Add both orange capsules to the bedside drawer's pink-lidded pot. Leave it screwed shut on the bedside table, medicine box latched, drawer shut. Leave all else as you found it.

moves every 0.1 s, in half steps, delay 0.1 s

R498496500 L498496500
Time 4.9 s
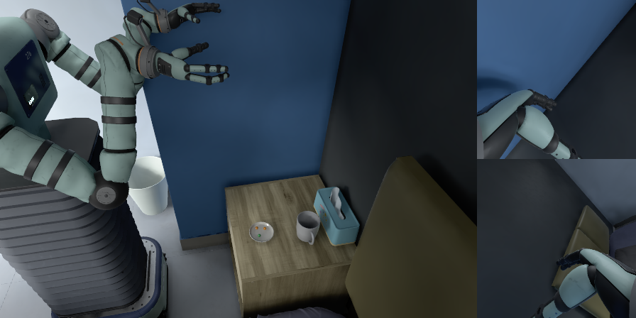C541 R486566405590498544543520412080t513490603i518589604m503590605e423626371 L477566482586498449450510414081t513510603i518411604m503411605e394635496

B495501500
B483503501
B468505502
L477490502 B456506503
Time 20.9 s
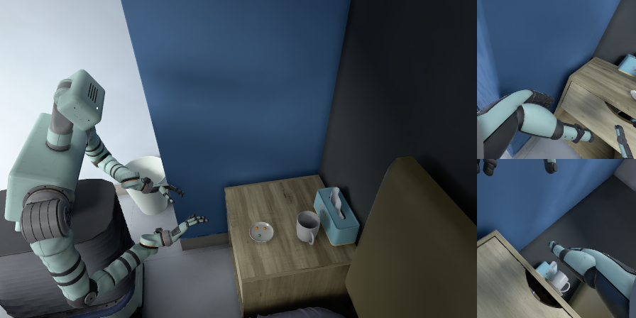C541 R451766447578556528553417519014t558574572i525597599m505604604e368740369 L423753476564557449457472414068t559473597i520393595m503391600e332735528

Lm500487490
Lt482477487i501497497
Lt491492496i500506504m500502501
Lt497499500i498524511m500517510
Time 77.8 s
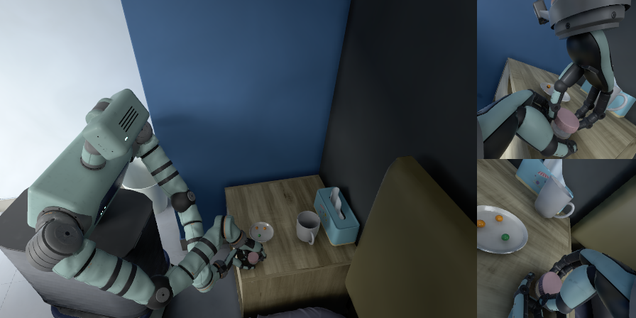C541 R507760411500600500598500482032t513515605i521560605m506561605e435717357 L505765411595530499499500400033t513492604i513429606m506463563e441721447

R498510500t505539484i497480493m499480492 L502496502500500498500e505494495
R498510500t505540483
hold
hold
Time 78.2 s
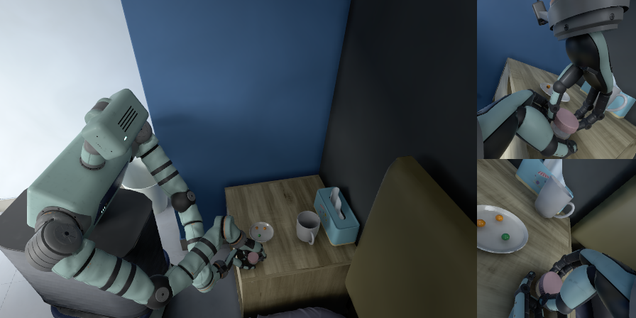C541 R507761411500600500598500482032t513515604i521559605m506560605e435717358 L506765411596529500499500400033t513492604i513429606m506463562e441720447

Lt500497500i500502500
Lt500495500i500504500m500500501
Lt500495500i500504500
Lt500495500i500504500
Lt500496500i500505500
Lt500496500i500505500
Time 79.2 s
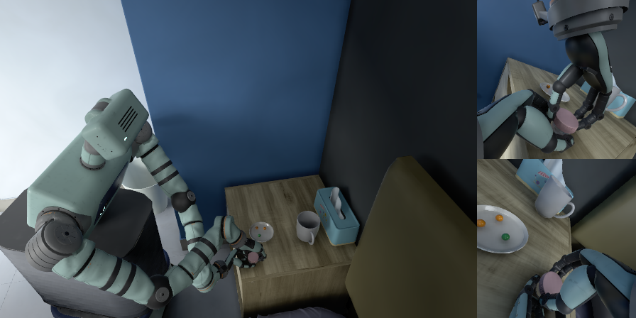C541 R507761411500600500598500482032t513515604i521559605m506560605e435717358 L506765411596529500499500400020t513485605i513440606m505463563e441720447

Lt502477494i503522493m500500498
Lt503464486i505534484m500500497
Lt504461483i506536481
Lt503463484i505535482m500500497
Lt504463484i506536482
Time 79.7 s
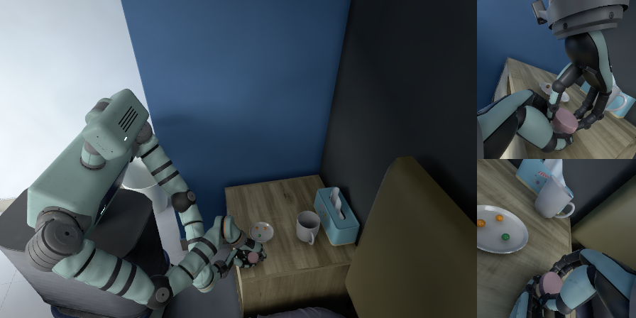C541 R507761411500600500598500482032t513515604i521559605m505560605e435717358 L506765411596529499499500400016t513481604i513442605m505463559e442720447

Lt504461482i506537480m500500497
hold
Lm500500497
R498510500500494500500 L494496501
R498508500500484500500 L492496501
R498508500500476500500 L492496501m500500498
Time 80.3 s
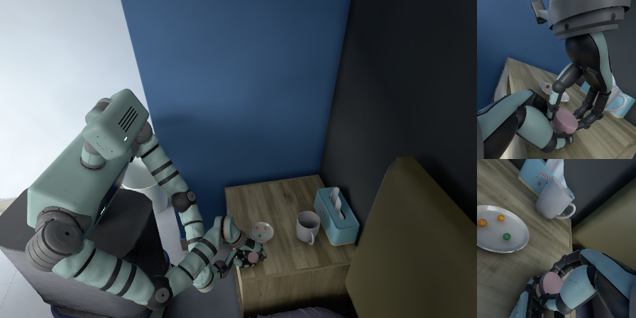C541 R507761411501600500599500486032t513515604i521559605m505560605e435717357 L506765411596529499499500400016t513481604i513442605m505462556e442720447

R498508500500470500500
R498508500500468500500e510484470
R498508500500468500500 Lm500500498
R498508500500468502500
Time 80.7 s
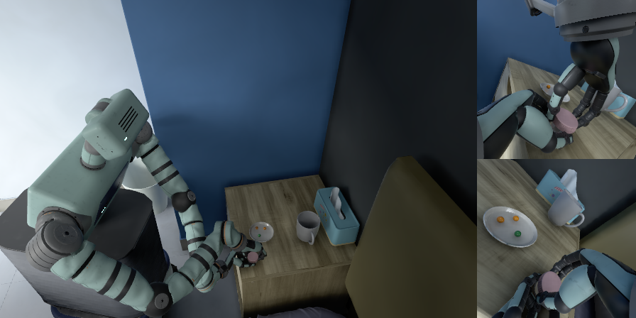C541 R507761411501600500600499508032t519514604i520559605m505558604e436715351 L506765411596529500500500400016t513481604i513442605m505462554e442720447

R498508500500466502500t497541483m500484494
R498508500500468500500
R496508503500470500500
R496508501500470500500t491541483i497480493m500486494
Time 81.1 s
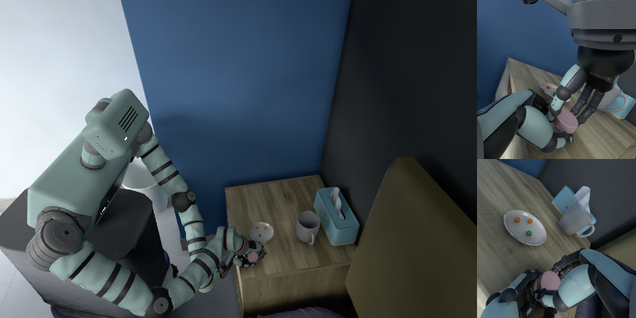C541 R507761411500600500595500530030t524515604i520559605m505556604e438712346 L506765411596529500500500400017t514481604i513442605m505462553e441720447

R498508500500470500500 L498496500
R498508500500470500500t488540483
R498508500498470500500
R498508500498470500500t486540483
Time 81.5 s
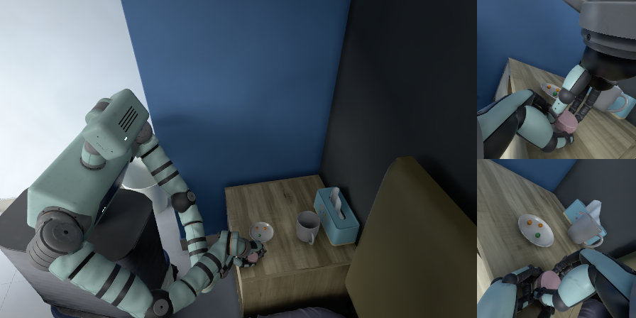C541 R507761411500600501587500549029t525516604i518559605m503556604e439709343 L506765411596529501501500400017t514482605i513442605m505462552e441720447

R498506500500472500500t485540483
R498506498500482500500
Rt484541483
Rt496541483m501486494
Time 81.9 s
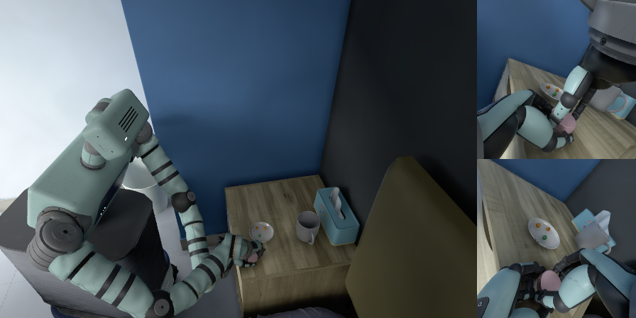C541 R506761411500600501579500561031t521514604i519559605m504556603e440707341 L506765411596529501500500400015t514481604i513444605m505462553e441720447

Lt504461481i506534482
R502506498500496498500
R500506500500486500500
R500506500498478500500 L492496499
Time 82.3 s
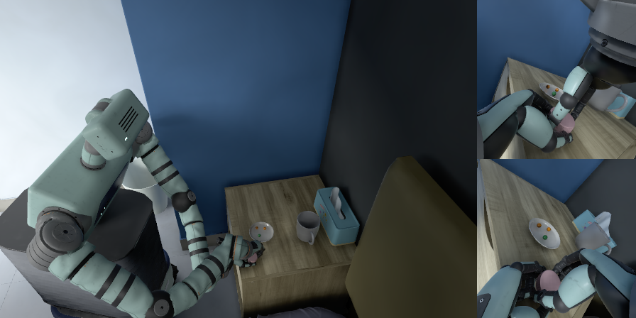C541 R506761411500600501577499563031t523513604i518559605m504555603e440707341 L506765411596529500500500400014t514480604i513444605m505462553e442720447

R500506500498484498500
hold
R500504500500498500500
hold
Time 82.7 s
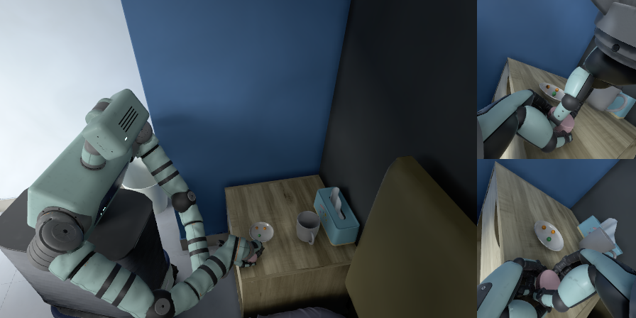C541 R506761411500600500572500570030t525513604i518559605m504554603e441705341 L506765411596529500500500400014t513479604i513444605m505462553e442720447

hold
R500500500500514500500
R500496500498528500500 L492494501
R500496500498534500500
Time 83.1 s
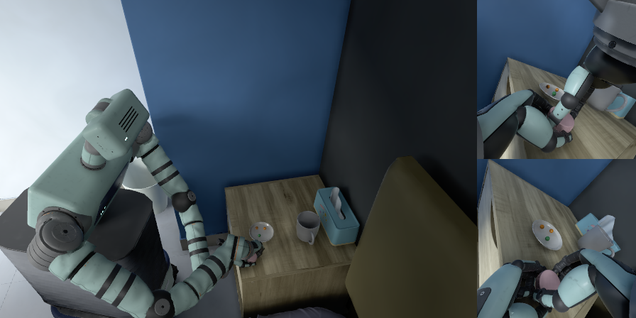C541 R506761411500600500576500564030t525513604i518559605m504554603e441706341 L506765411596529500500500400014t514479604i513444605m505462553e442720447

R500496500500536498500
R500496500500536498500e496512515
R502496502500534498500t498533491i499485496m500490496 Lt503471489i505528488
R504498499500522498500t501512498i500495499m500496498 Lt501490497i501510497
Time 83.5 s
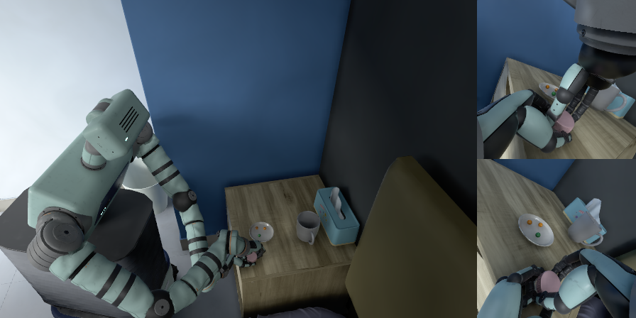C541 R506760411499600500592501540032t517512604i519558605m505556604e439709343 L506764411596529499499500400014t513479604i513444605m505461553e442720448

R502498500t505500500i500501500m500499500 Lt501500500i500499500
Rt505500500i499502500m500500499 Lt501501500
Rt504500499i499503500m500501500 L494496501t501500500i500498500
Rt504501499i499503500m500503500 Lt500501500i500498500
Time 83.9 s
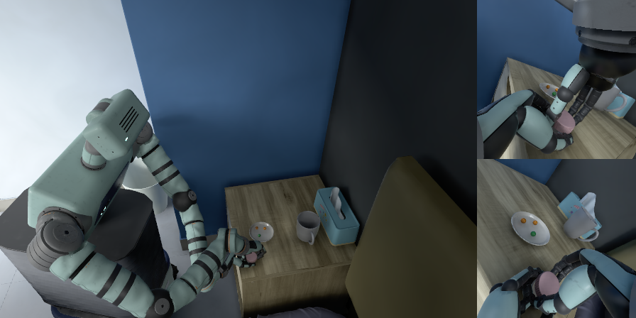C541 R507760411500600500593500537037t519508605i519559605m505556604e439710344 L506764411596529499499500400018t513483604i513442605m505462553e442720448

Rt502498499i500507500m500506500 Lt500505500i500495500m500500501
Rt499495500i501512501m500512501 Lt499511500i500488500m500503504
Rt496491500i501517501m500517501 Lt499514500i500483500m500501505
Rt494492500i501512500m500514501 Lt500511500i500488500m500501509
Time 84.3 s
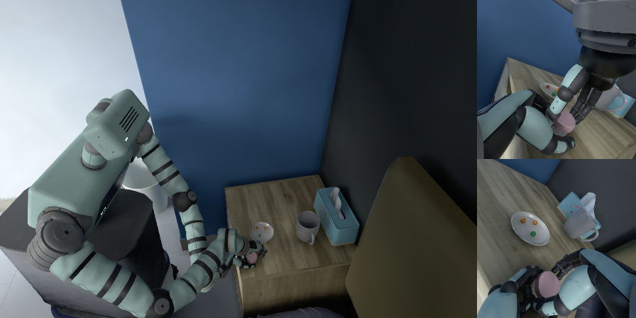C541 R507761411500600500593500537049t518505604i519569605m505565604e439710344 L506765411596529499499500400028t513489604i513433605m505463555e442720448

Ri501505499 Lm500500508
Rt497501500m500504500 Lm500500505
R498496500500504500500i500499500 Lm500500501
R494492503500520500500 L494496503
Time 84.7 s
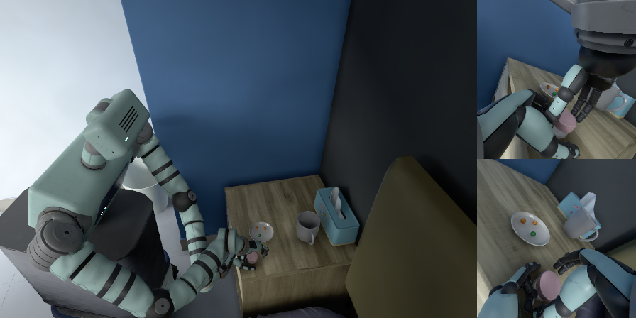C541 R507761411500600500593500536064t513500604i520577605m505576605e439710344 L506764411596529499499500400041t513498604i513424605m505464563e442720448

R490488503500538500500t500502500 L492496503t500499500e504496499
R492488501500546500500 L492496503
R496490501500548498500 L492494503
R498492502498550498500
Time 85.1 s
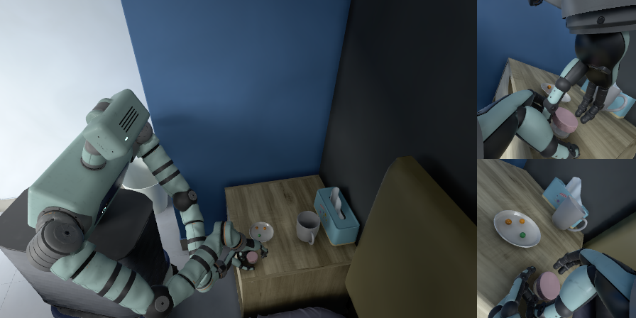C541 R506759411500600501600500504062t513502604i520576605m505577605e437714350 L504764411596529499499500400040t513497604i513424605m505464563e443720448

R496496503498546500500
R498496500498528500500
R498496500
hold
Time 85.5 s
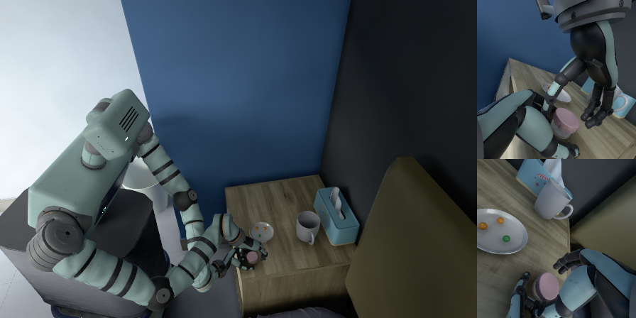C541 R506758411500600500598500482062t513502604i520576605m505577605e436716356 L504764411596529499499500400040t513497604i513424605m505464563e443720448

R498498500
hold
hold
hold
R498498500
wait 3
R500500498502500500500t500505500i500495500m500495500 Lt500495500i500505500
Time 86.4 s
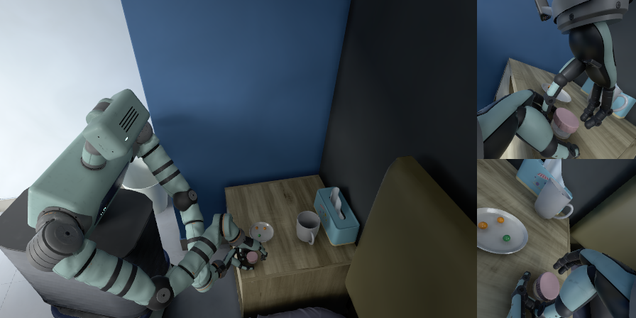C541 R505759411500600499598500482062t513502604i520576605m505577605e436717356 L504764411596529499499500400040t513497604i513424605m505464563e443720448

R500502498t500512500 L496498503
R498502498t500504500i500498500m500498500
R498502500t500507500i500497500m500497500 Lt500491500i500508500m500500499
Rt500497500i500499500m500499500e506494497 Lt500482498i501518498m500500497
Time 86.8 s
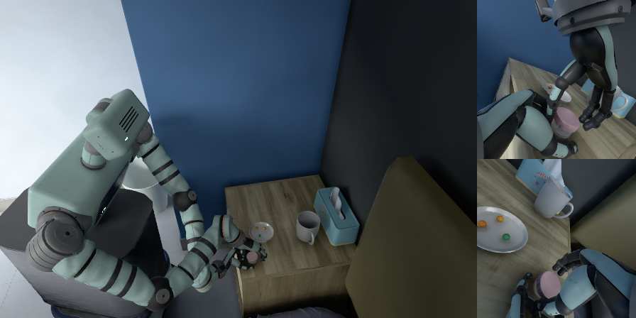C541 R506760411500600500598500482051t513509604i520572605m505573605e435717356 L504765411596529499499500400032t513491604i513430605m505464562e442720448

Lt500501500i500499500m500499500
L498494500i500494500m500500501
Rt500503500i500497500m500497500 Lt500510500i500490500
Rt500506500i500495500m500495500 Lt500505500i500496500
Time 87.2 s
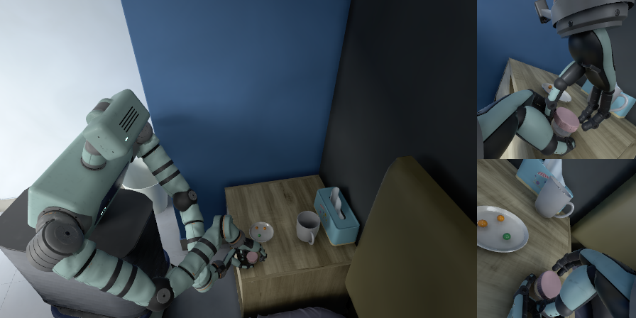C541 R506760411500600500598500482051t513507604i520571605m505572605e436716356 L504765411596529499499500400029t513489604i513432605m505463562e442720448

Lt500501500m500500501
Rt500505500i500495500m500495500
Rt500504500i501495500m500495500
Rt500504500i501495500
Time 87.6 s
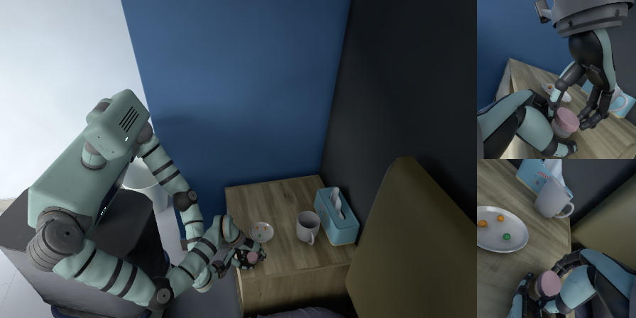C541 R506760411500600500598500482038t513514604i520565605m505565605e436716356 L504765411596529499499500400033t513492604i513429605m505463563e442720448

Rt500500501i500498500m500496500
Rt500499500i500501500m500496500 Lm501500500
Rt500501500i500499500m501500500
Rt501517497i499492499m500495499 Lm501500499
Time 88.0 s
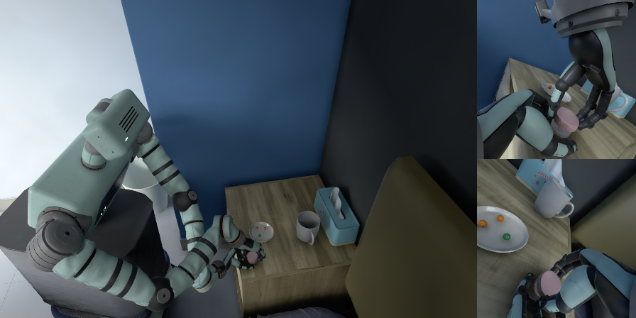C541 R506760411500600500598500482038t513513605i520564605m505562605e436716356 L504765411596529499499500400033t513492604i513429605m505463563e442720448

Rt503531491i498485497m500488496 Lm500500499
hold
Rt503529491i498483496m500485495
Ri498482496
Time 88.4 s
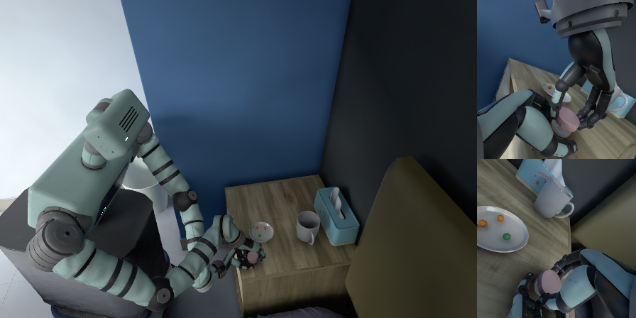C541 R506760411500600500598500482033t513517604i520563605m505562605e436716356 L504765411596529499499500400033t513492604i513429605m505463562e443720448

Rt503529490
Rt503531489i498482495
Rt503532489m499485495
Rt503533488i498481495m499484494 L498496502
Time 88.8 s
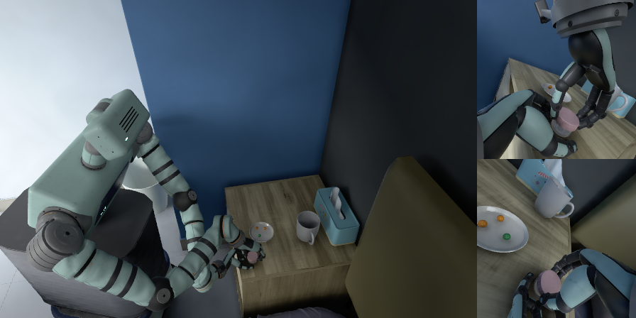C541 R506760411500600500598500482032t513517604i520562605m506561605e436716356 L504765411596529499499500400033t513492604i513429605m505463562e442720448

R498502500 L500496502
R498506500t503534487 L502496502
R498508500t504536485i498480494m499483493 L502496502
R498510500t504538484i498478494m499482493 Lm499500500
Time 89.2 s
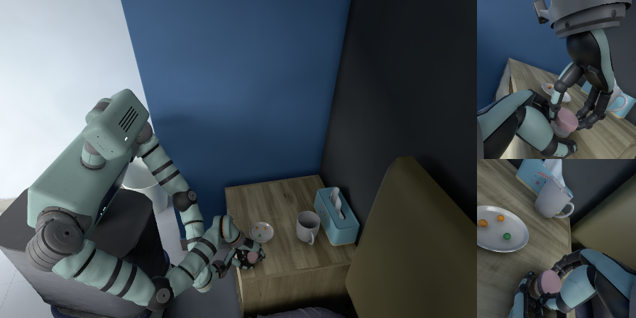C541 R506760411500600501598500482032t512517604i520562605m505561605e436716356 L505765411596529500499500400033t513492604i513429605m505463562e442720448

R498510498
hold
R498510500
Lt500497500i500503500
Lt500494500i500505500m501500500
hold
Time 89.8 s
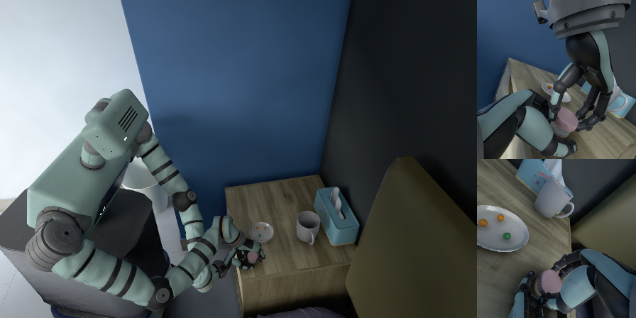C541 R506761411501600501598500482031t512517604i521562605m504560604e436716356 L505765411596529499499500400032t513491604i513429605m504463562e442720448

Lt500495500i500505500
Lt500496500i500505500
Li500505500
Lt500497500i500505500
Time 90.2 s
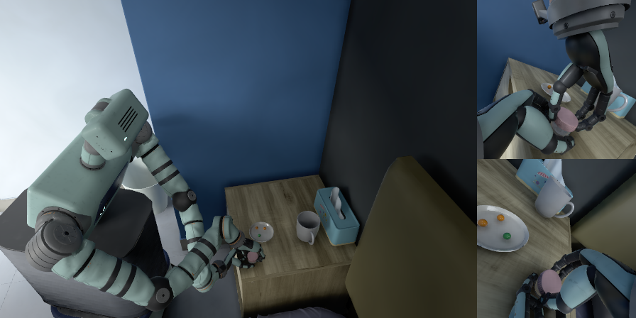C541 R506761411501600501598500482031t512517604i521562605m504560604e436716356 L505765411596529499499500400023t513485604i513436605m505463562e442720448

Lt500496500i500500499
Li500499500
Lt500496500
Lt500496500
Lt500487497i501514497m500500499
Lt502474491i503528491m500500497
Lt503468487i504533488
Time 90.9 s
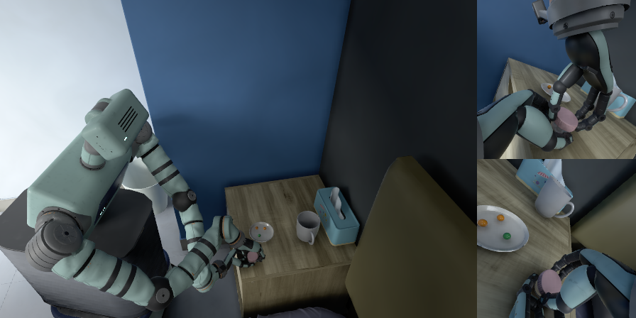C541 R506761411501600501598500482031t512517604i521562605m504560604e436716356 L505765411596529499499500400017t513480604i513437605m505463562e442720448

Lt502474491i504526492m500500497
Lt503471488i504529489m500500497
Lt502473489i502527490
Lt503469487i501531488m500500497
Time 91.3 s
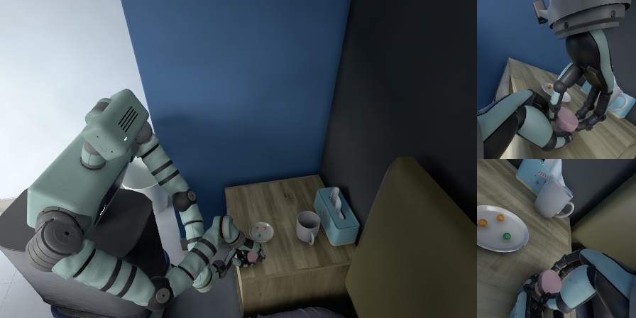C541 R506761411501600501598500482031t512517604i521562605m503560604e436716356 L505765411596529500500500400016t513479604i517438605m505463559e442720448

Ri497477493 Lt505467485i495534485
Rm501485495 Lt504473489i502529489
Lt502490498i504512498m500500501
Lt500501500i503500500
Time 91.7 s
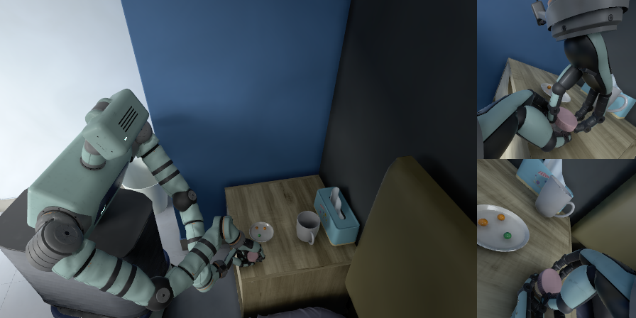C541 R506761411501600500598499482030t511517604i522562606m504559604e436716356 L505765411596529500500500400015t513478604i514438605m505463556e442720448

Lt499501500i501499500
Rt506538484m501485495 Lt499502499i501498500
Lt499502499i501499500
Lt500503499i502498500
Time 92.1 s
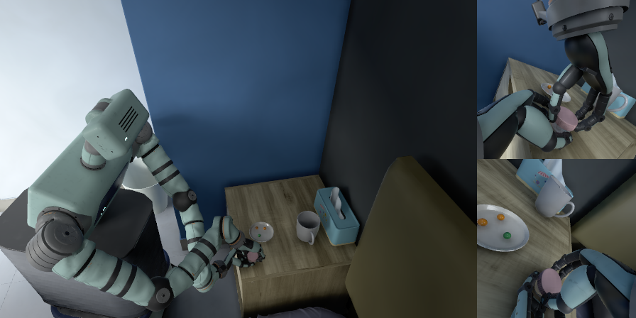C541 R506761411501600500598499482030t511517604i522562606m504559604e436716356 L505765411596529499499500400019t513480604i517435606m505463557e442720448

Lt500502500
Li502499500m500500501
L500496502
Rt507538483i495477492 Lt500500501i496498500m500500506
L500496502t500497501i494498500m500500505
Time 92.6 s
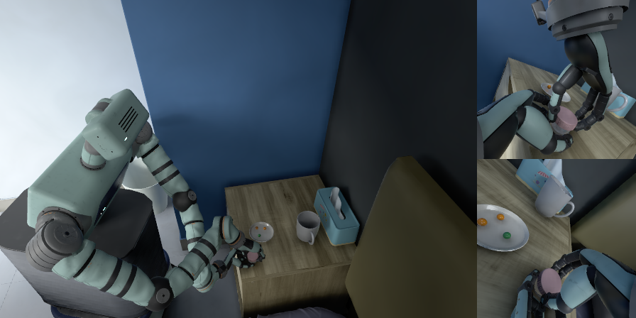C541 R506761411501600500598499482030t511517604i522562606m505559604e436716356 L505765411596529499499500400022t513483604i519432606m505463557e442720448

hold
Lt500496500
Lt500496500
Lt500496500
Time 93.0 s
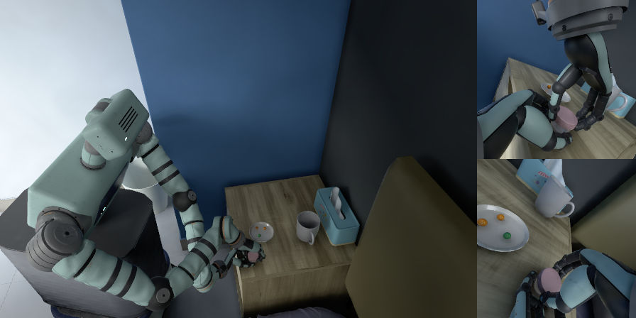C541 R506761411501600500598499482031t514518604i520563605m505559604e436716356 L505765411596529499499500400020t513480604i513430606m505463561e442720448

hold
Lt500498499i500504500
Lt501486496i501516498m500500499
Lt503473489i503529493m500500497
L500496502t504464482i504536486
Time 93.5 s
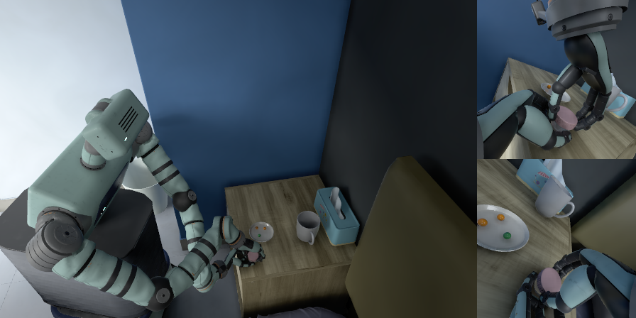C541 R506761411501600500598499482031t514518604i520563605m505559604e436716356 L505765411596529499499500400016t513477604i513434605m505463561e442720448

Lt503471487i503529491m500500497
Rt503537484m500485495 Lt503476490i502524493m500500497
Lt504473488i502528491
Lt503474489i502527492m500500497
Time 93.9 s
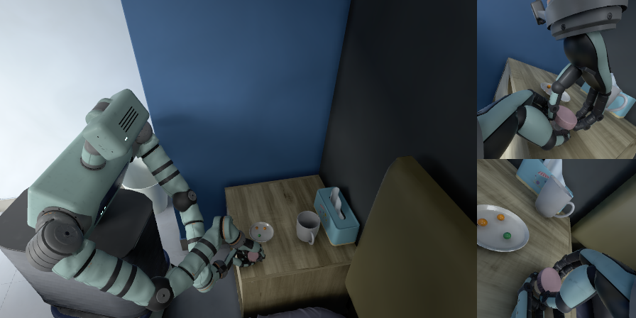C541 R506761411501600500598499482031t514518604i520563605m505559604e436716356 L505765411596529499499500400014t513475604i514435605m505463557e442720448

Lt503476490i502525493
Lm500500498
Lt504473488i504528492m500500498
R496506499500492502500 Lt503479492i502521495m500500498
R496506499500484502500 Lt502485495i501515497
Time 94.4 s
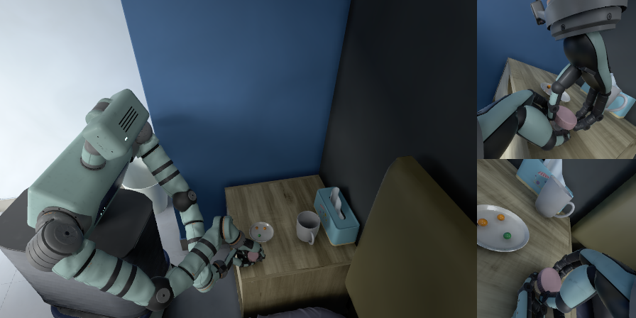C541 R506761411501600501599499484031t514518604i520563605m505559604e436716355 L505765411596529499499500400014t513476604i514435605m505463554e442720447

R496506499500476502500 Lt503482494i501519496m500499499
R498506500500470502500t501537484 L498496502t502483494i501518496
R498506500500468502500 Li501517497
R496506501500468500500 Lt502484495i502516497
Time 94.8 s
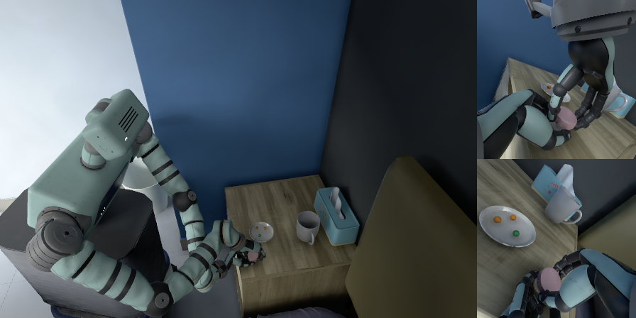C541 R506761411501600501600499505031t517517604i518563605m505559604e437714350 L505765411596529500500500400015t513476604i512435605m505462553e442720447

R496506501500466500500 Lt502485495i502515497
R496506501500466502500t496537484e511480476
R494506501498468502500 Lt501481493i502519496
R494506501498470502500 Lt502477491i503523495
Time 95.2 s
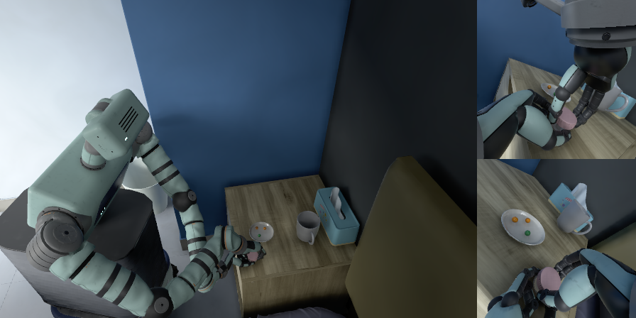C541 R506761411501600500596499528031t519517604i518563605m504558604e439711345 L505765411596529500500500400015t514476604i512435605m505462553e442720447

R496506501500470502500t494538484m501487496 Lt501481493i503519497
R498506500500470502500 Lt502477491i503521495
R498506498500472502500 Lt502474489i503525493
R498506498500472502500t494538483i500477493 Lt502471487i503529491
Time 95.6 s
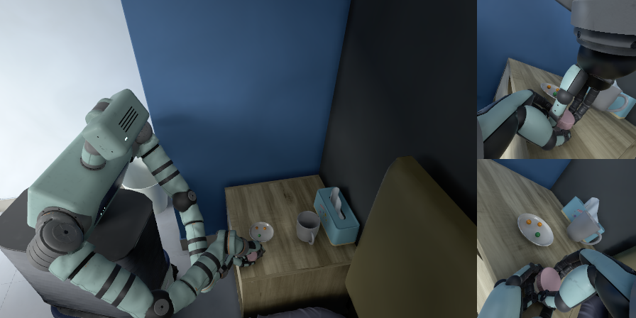C541 R506761411500600501588499547031t518517604i518563605m505558604e440708341 L505765411596529500500500400014t513475604i513436605m505462553e442720447

R498506500500470500500 Lt503468484i504532489
R500506498500472500500 Lt504467482i504530488
R500504498
R500504498498494500500t495539483i497479494m499488496
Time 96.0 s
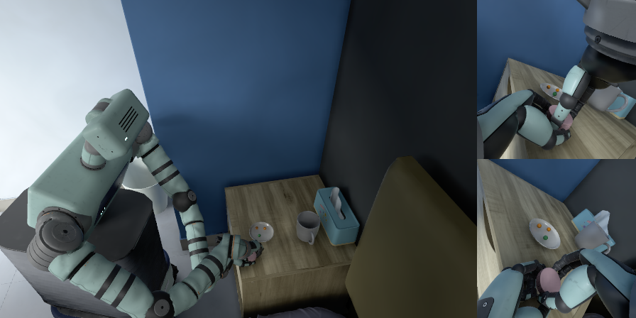C541 R505761411500600501579499561031t516516604i521562605m506558604e441706340 L506765411596529500500500400012t514475604i514439605m505462552e442720447

R500506498498496500500 Lt502467483
hold
hold
R498504500498504500500t493539483
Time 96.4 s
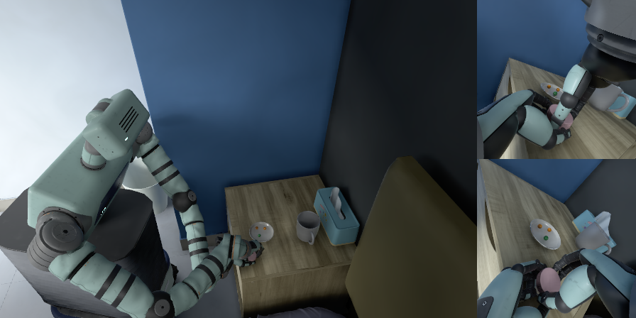C541 R505761411500600501579499561031t516516604i520562605m505557604e441705340 L506765411596530501501500400011t514474604i516439605m505462552e442720447

R498500500498512500500
R498498502498516500500
R498496502498514500500t498530490i498484496m500491497 Lt502474488i500523492
R498496502500508500500t499511498i499495499m500497499 Lt500491497i499508498
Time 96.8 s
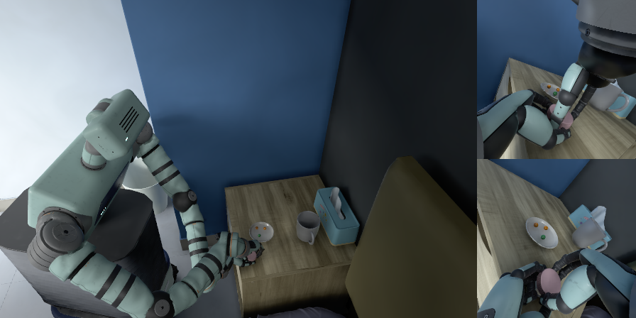C541 R505761411500600500585500553031t512516604i521561605m504558605e440707341 L506765411596530501501500400011t514474604i516439605m505462552e442720447

Rt503499500i500501500m500499500 Lt500501500i500499500
Rt503499500i500502500m500501500 Lt500501500
Rt502499500i500503500m500502500 Lt500502500i501499500
Rt501500500i500503500m500503500 Lt500502500i501499500
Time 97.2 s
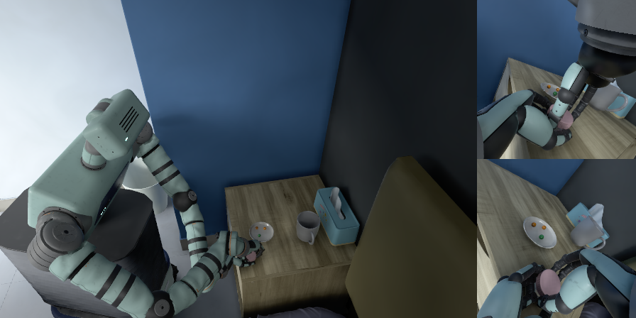C541 R505761412500600501586500551036t514512605i521563605m504559605e440707341 L505765411596529500500500400015t515477604i515436605m505462553e442720448

Rt500496499i500506500m500506500 Lt500507500i501495500m500500501
Rt499491499i500510500m501511500 Lt499516500i499487500m500500502
Rt499488499i499513500m501514500 Lt499516500i498485500m500501505
Rt499493500i499509500 Li497491500m500502509
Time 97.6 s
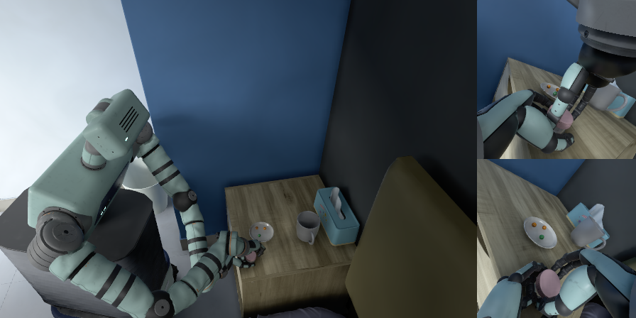C541 R505761412500600501586500551054t514505604i521573605m505569605e440707341 L505765411596529499499500400033t514489604i515425605m505462555e442720448

Ri499503500 Lt499506500i498499500m500501507
Rt499501501i500499500 Li498504500m500500506
R498496500500504500500 Li499505500m500499507
R496492503500524500500 L495496505
